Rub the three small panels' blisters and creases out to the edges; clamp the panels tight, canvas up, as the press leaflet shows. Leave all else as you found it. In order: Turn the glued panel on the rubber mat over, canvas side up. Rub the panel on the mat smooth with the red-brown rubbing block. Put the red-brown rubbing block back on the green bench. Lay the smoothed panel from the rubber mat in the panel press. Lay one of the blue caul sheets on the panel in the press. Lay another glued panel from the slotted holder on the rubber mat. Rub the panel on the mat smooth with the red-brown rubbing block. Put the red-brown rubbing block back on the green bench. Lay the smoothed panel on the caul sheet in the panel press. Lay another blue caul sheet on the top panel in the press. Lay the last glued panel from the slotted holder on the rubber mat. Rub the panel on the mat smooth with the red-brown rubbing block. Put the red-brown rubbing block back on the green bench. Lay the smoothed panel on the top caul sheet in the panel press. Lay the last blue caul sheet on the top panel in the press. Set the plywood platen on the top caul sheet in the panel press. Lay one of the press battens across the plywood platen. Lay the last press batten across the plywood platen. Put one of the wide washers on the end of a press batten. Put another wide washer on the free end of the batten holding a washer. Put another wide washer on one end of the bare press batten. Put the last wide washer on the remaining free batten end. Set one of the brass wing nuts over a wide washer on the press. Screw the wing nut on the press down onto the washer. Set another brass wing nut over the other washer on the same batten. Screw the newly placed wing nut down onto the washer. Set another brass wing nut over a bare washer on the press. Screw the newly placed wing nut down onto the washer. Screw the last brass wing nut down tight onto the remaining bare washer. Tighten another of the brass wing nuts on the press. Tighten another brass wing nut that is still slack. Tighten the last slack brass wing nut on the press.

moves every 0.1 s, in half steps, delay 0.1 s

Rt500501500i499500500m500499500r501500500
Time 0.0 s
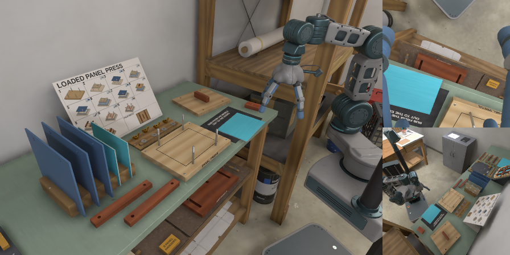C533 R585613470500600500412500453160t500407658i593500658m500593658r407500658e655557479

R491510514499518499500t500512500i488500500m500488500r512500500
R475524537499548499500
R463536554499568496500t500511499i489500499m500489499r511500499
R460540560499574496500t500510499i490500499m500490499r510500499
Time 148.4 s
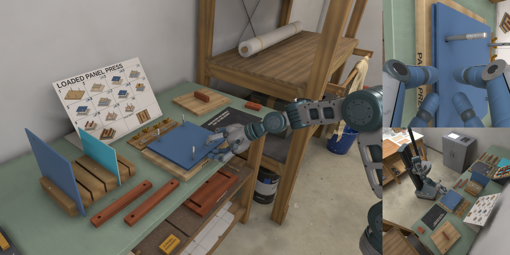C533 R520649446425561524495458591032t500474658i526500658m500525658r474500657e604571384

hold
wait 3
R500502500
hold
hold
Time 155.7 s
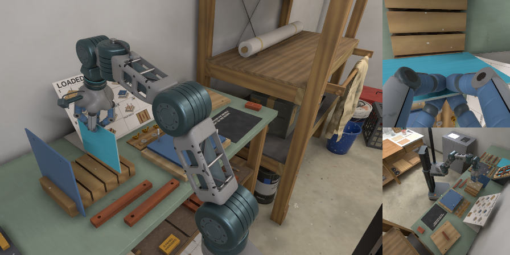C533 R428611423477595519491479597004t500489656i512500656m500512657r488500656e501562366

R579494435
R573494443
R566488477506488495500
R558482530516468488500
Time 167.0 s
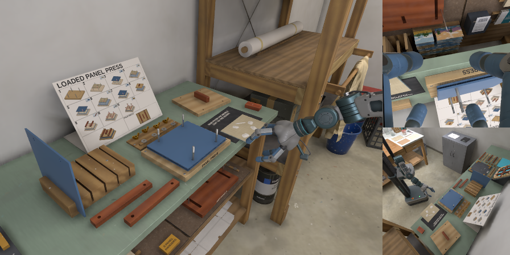C533 R564649448435571526425436485086t500448658i552500658m500552658r448500658e651565390

R445496412472518461500
R446498416473518462500
R446498416476518462500
R447500418477518464500
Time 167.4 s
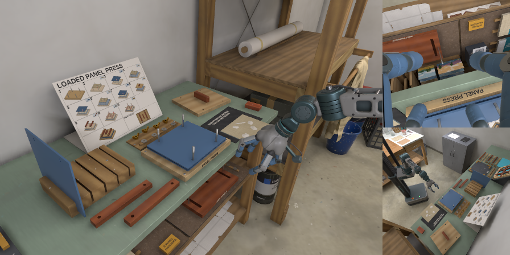C533 R553649427463592515408461509086t500448658i552500658m500552658r448500658e633566378

R449500419480516464500
R449500422481516465500
R452502425483516467500
R457502431484516468500
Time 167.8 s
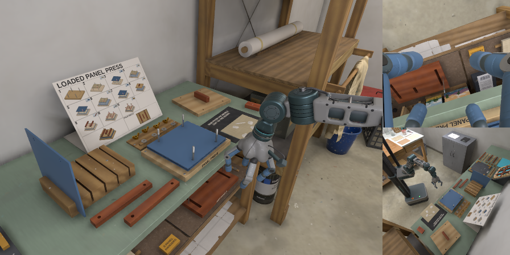C533 R543649410489599505404488524086t500448658i552500658m500552658r448500658e614575374

R469500449488512476500
R485502475
hold
hold
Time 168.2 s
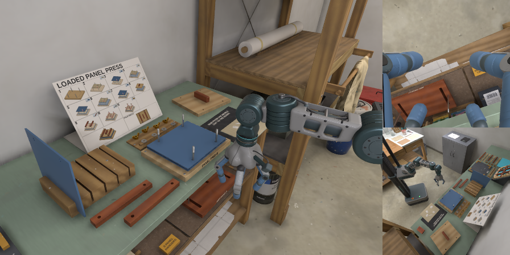C533 R540649403500600500405500530086t500448658i552500658m500552658r448500658e605583372

hold
B500500499
B500500493
B500500481
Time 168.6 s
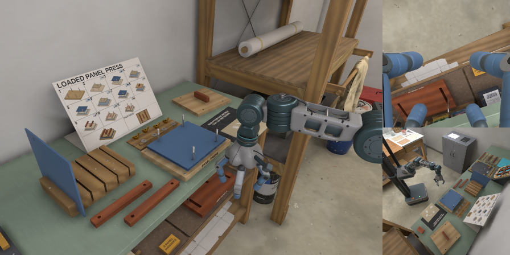C533 R540649404499600500405500530086t500448658i552500658m500552658r448500658e606582373

R500500503 B500500467
R501500504 B500500454
B500500444
R503500503 B500500436
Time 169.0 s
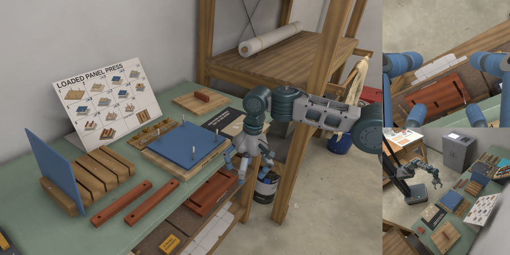C533 R551649425499600500409499542086t500448658i552500658m500552658r448500658e612583385

B500500431
B500500427
B500500426
B500500427
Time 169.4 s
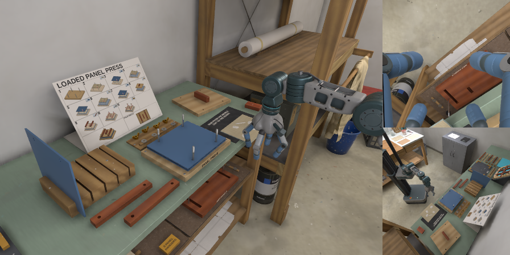C533 R575649456499600500421500561086t500448658i552500658m500552658r448500658e626583404

B500500432
B500500439
B500500448
B500500458
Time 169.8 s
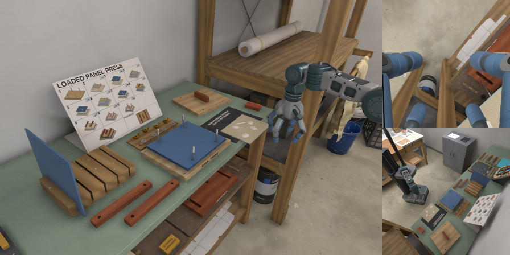C533 R601649477499600500434499575086t500448658i552500658m500552658r448500658e641583417

R499500499 B500500471
R497498497 B500500484
R494498497 B501500495
B507500497
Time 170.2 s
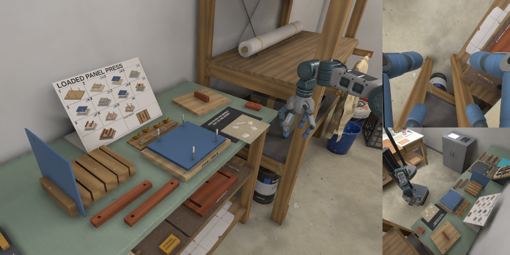C533 R610649483499600500438499579086t500448658i552500658m500552658r448500658e646582420

B516500492
B526500485
B534499480
R500502500 B542499475
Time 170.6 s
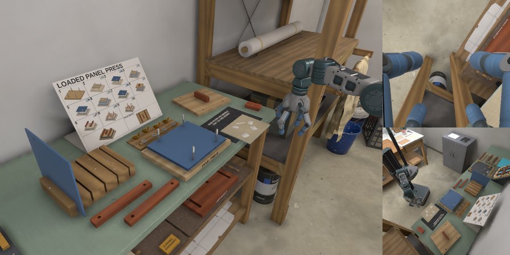C533 R605649489499600500442499581086t500448658i552500658m500552658r448500658e639582425

R501502501 B549499472
B555498470
B560498466
B564498464
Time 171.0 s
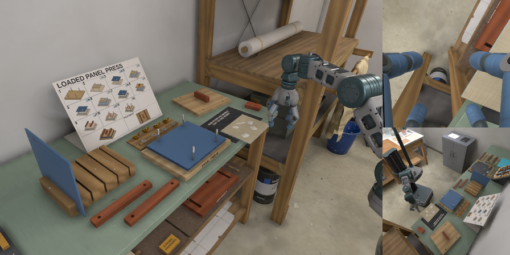C533 R598649505499600500450499586086t500448658i552500658m500552658r448500658e626582438

R500500500499500499500 B566498463
B568497461
B568497461
B567498463
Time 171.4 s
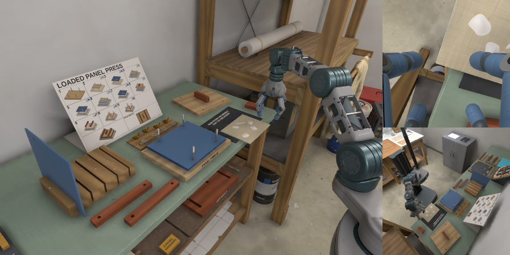C533 R593649524500600500459500591086t500448658i552500658m500552658r448500658e614583452

B565498465
B562498465
B557498467
B552498471
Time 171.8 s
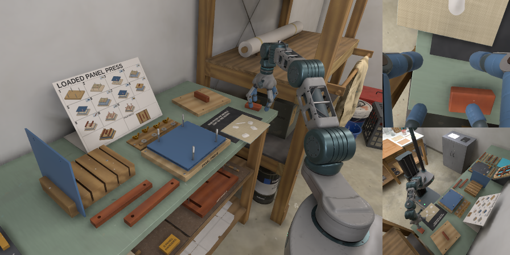C533 R587649546500600500471500596086t500448658i552500658m500552658r448500658e598583474

B545499475
B537499480
R499498499 B529499484
B521499488
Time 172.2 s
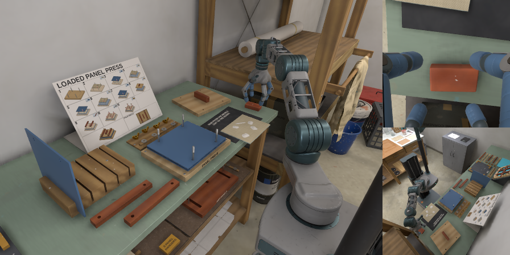C533 R586649558500600500477500597086t500448658i552500658m500552658r448500658e592583486

B512499494
hold
hold
hold
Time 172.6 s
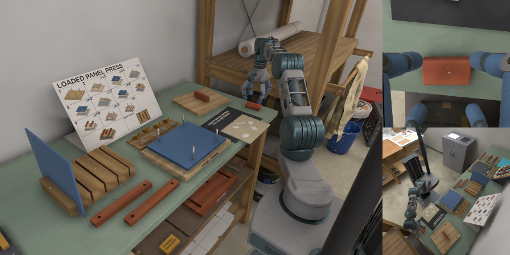C533 R585649560500600500478500598086t500448658i552500658m500552658r448500658e590583488

hold
hold
hold
R499522499 B500500500
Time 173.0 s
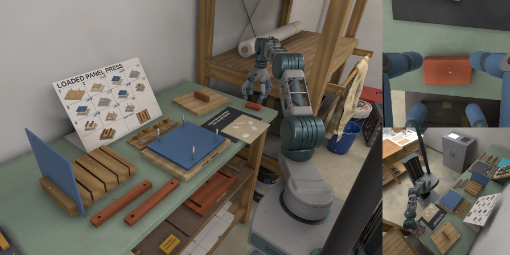C533 R585649560500600500478500598086t500448658i552500658m500552658r448500658e591583488

R499544499500498500500
R499554499
R501548499t500506500i494500500m500494500r506500500
R501534499t500512500i488500500m500488500r512500500
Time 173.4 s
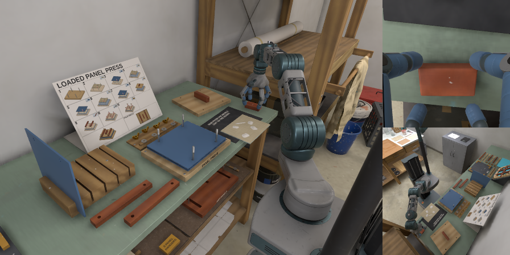C533 R585659560500600500477500597084t500449658i552500658m500552658r448500658e591584489

R500518500t500512500i487500500m500488500r513500500
R499508501i492500500r508500500
Rt500507498i489500497m500489497r511500497
R500502500t500516494i475500491m500475491r526500490
Rt500525490i463500483m500463483r539500482
